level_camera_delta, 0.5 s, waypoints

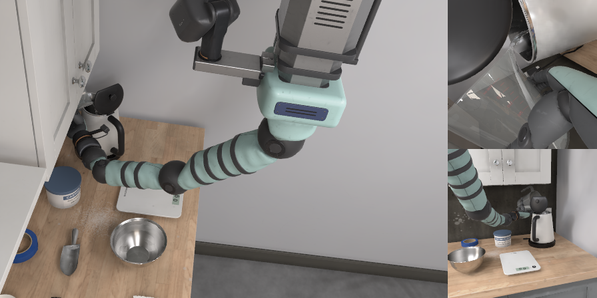R -361 1092 1295, -64 -64 42, -12 62 77, 96, tips 15 -10 124, 27 112 121, 5 107 125, -16 105 122, -39 98 105. Base. Camera 1351, 11 68 72, 99 -16 0

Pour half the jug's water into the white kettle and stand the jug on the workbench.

R499502498502500495493t503542503i502486505m499476501r498493501l500500500 B500500500
